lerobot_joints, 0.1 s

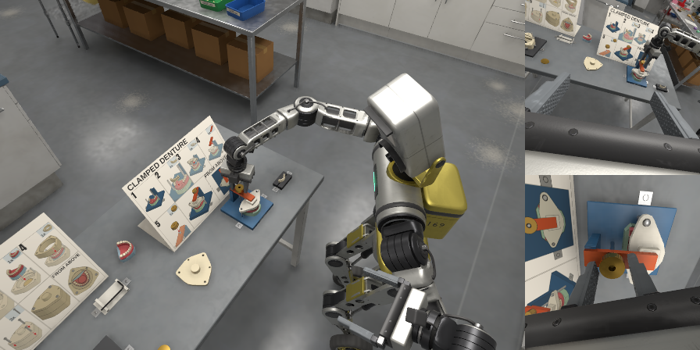R joints 93 12 -96 62 -85 87 147, 548 -62 111, 0 0 -100, -99 13 0, 41. L joints 135 131 -59 128 -45 93 -2, 180 384 388, 83 -42 -37, -42 -90 10, 110. Torso joints 422. Base. Camera 326 665 1087, 12 -63 -77, -98 -17 -1
{"right_j1.pos": 93.3, "right_j2.pos": 12.4, "right_j3.pos": -95.5, "right_j4.pos": 61.8, "right_j5.pos": -85.0, "right_j6.pos": 87.4, "right_j7.pos": 146.7, "right_grip.pos": 37, "left_j1.pos": 135.5, "left_j2.pos": 130.8, "left_j3.pos": -58.6, "left_j4.pos": 127.7, "left_j5.pos": -45.0, "left_j6.pos": 93.3, "left_j7.pos": -1.7, "left_grip.pos": 100, "t1.pos": 422.1, "forward.pos": 0.0, "left.pos": 0.0, "turn_left.pos": 0.0}

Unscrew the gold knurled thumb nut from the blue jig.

{"right_j1.pos": 93.5, "right_j2.pos": 12.3, "right_j3.pos": -95.7, "right_j4.pos": 61.7, "right_j5.pos": -84.8, "right_j6.pos": 87.3, "right_j7.pos": 157.9, "right_grip.pos": 3, "left_j1.pos": 135.5, "left_j2.pos": 130.8, "left_j3.pos": -58.6, "left_j4.pos": 127.6, "left_j5.pos": -45.0, "left_j6.pos": 93.3, "left_j7.pos": -1.7, "left_grip.pos": 100, "t1.pos": 422.1, "forward.pos": 0.0, "left.pos": 0.0, "turn_left.pos": 0.0}
